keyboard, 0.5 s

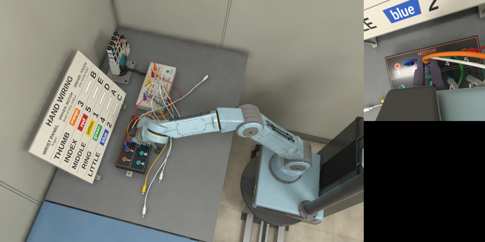R -190 1216 507, -62 76 17, 28 1 96, 10. Base. Camera 1296, 1 90 43, 100 -1 0

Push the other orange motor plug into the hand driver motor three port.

> x10
